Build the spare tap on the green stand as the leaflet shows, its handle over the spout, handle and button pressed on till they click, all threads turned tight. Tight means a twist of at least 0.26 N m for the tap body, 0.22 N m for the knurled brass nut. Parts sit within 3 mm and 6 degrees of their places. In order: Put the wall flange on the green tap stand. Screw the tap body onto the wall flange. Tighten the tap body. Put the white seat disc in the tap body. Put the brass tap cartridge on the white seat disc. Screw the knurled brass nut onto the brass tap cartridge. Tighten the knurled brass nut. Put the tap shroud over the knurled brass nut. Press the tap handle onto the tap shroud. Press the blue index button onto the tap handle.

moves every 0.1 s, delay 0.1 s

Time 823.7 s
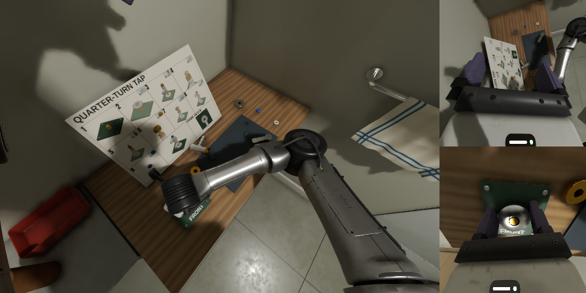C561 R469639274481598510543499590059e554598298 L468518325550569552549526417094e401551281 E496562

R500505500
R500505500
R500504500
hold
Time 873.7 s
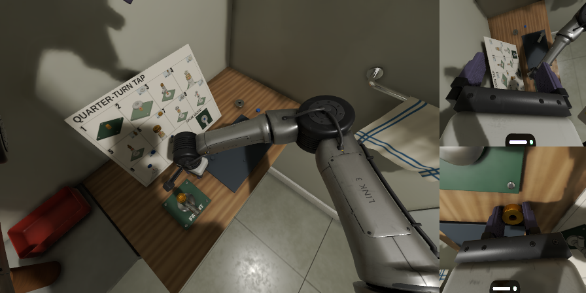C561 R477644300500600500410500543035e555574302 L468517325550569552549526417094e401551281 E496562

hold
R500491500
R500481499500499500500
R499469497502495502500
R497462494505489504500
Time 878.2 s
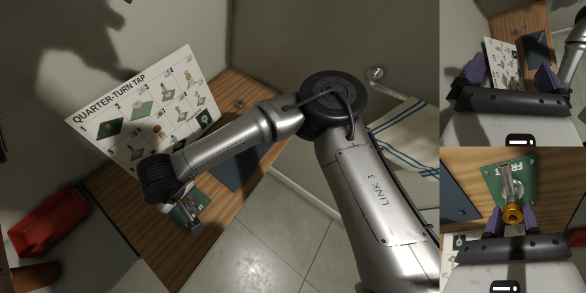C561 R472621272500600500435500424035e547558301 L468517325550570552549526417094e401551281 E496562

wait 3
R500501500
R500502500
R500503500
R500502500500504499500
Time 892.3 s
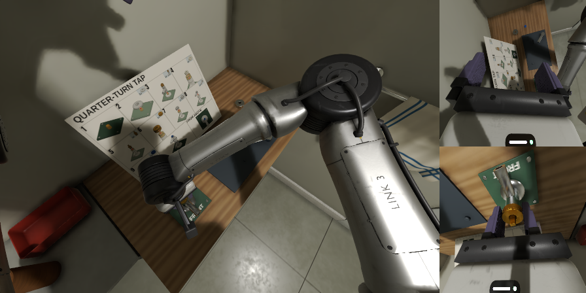C561 R472622273500600500425500434034e545550299 L468517325550570552549526417094e401551281 E496562

R501500500501556500500e496491497
R501500500500559500500
R501500500500559500500
R501500500500559499500e495489496
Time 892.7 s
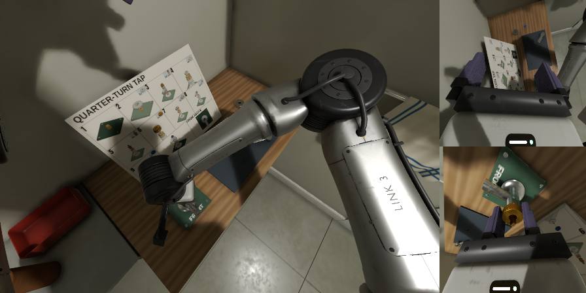C561 R472623273500600500400500491034e544548298 L468517325550569552549526417094e401551281 E496562

R501499500500559499500
R501499500500559499500
R501499500500559499500
R501499500500559499500e495487495
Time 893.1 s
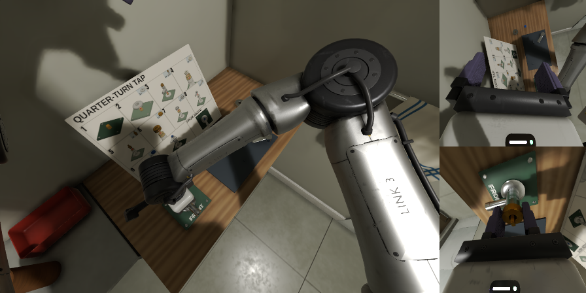C561 R472623273500600500439500579034e543544297 L468517325550570552549526417094e401551281 E496562

R501499500500559499500
R501499500500559499500
R501499500500559499500
R501499501500559499500e494485493
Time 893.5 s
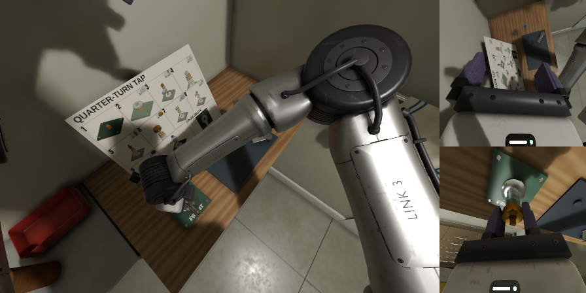C561 R472623272500600500522500598034e541539295 L468517325550570552549526417094e401551281 E496562

R501499501500559499500
R501499501500560499500
R501498501500560499500
R501498501500559499500e491481488
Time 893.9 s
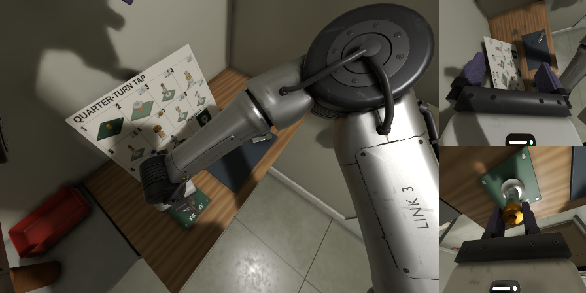C561 R472623273500600500590500544034e538533292 L468518325550570552549526417094e401551281 E496562

R501498501500559499500
R501498501500559499500
R501498501500559499500
R501498501500558499500
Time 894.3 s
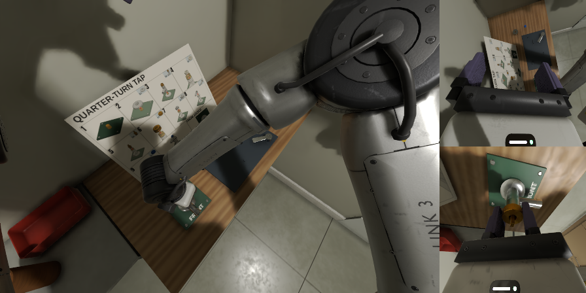C561 R472623272500600500591500459034e534525287 L468517325550570552549526417094e401551281 E496562

R501498501500539499500
R501498501500516499500
hold
hold
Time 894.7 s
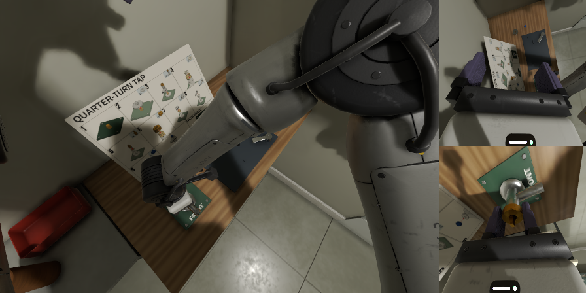C561 R472623273499600500554500416034e530520282 L468517325550570552549526417094e401551281 E496562

R501498501500499499511
hold
hold
R501498501500500499500
hold
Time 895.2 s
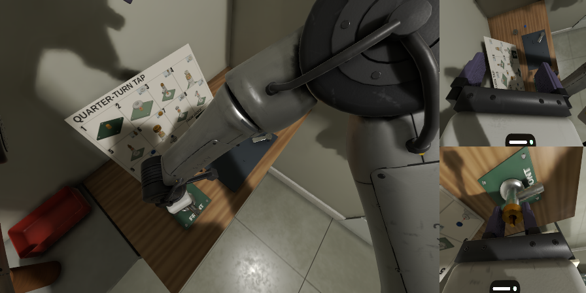C561 R472623273500600500554500416038e530520282 L468517325550570552549526417094e401551281 E496562

R500499500
R500500499500498500500
R500500499500480500500
R500500500500458500500
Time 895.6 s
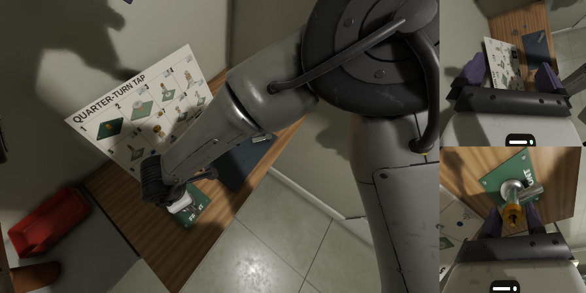C561 R472622273500600500558500418045e531519282 L468517325550570552549526417094e401551281 E496562

R500501501500447500500
R500501500500444500500
R500500500500443500500
R500500500500443500500
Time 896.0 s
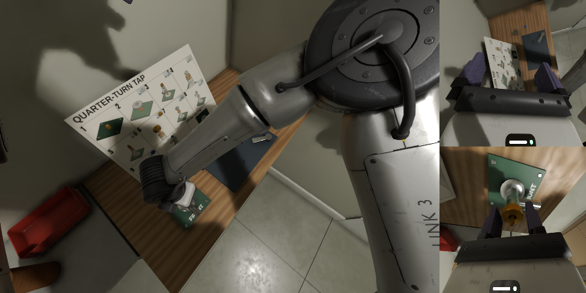C561 R472622273500600500599500483045e535526288 L468517325550569552549526417094e401551281 E496562

R500500500500444500500
R500500500500444500500
R500501500500444500500
R500501500500443500500e505512506
